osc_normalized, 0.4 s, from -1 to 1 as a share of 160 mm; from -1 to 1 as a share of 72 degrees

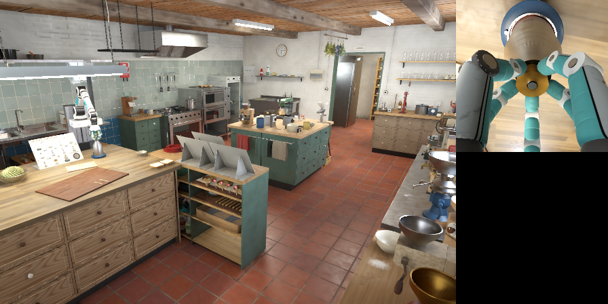R 661 -20 202, 0 0 -100, 52 85 0, 32, tips 0 -23 146, 23 -7 146, 14 19 146, -14 19 146, -22 -7 146. Base. Camera 3846 -892 975, -73 62 -30, 65 76 0

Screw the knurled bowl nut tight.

[0.002, -0.002, 0.000, -0.003, 0.001, -0.618, 0.79, 0.000, 0.000, 0.000, 0.000, 0.000, 0.000, 0.000, 0.000, 0.000, 0.000, 0.000, 0.000, 0.000, 0.000, 0.000, 0.000, 0.000, 0.000]
